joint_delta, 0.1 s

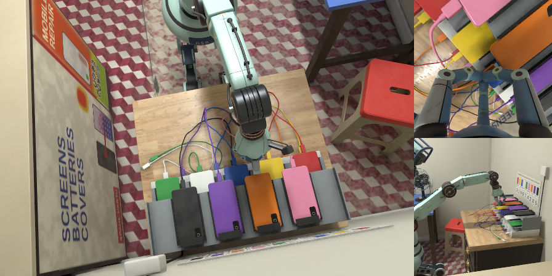R joints -5 33 36 -1 80 70, 686 55 138, 30 2 -95, 41 -91 11, 0, tips 0 -8 133, 7 3 131, -6 5 134. Torso joints 60. Base. Camera 867 -41 1054, -28 -2 -96, 17 98 -7

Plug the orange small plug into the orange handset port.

R501505492500503499499t500505496i496498498m507494494 B500500500
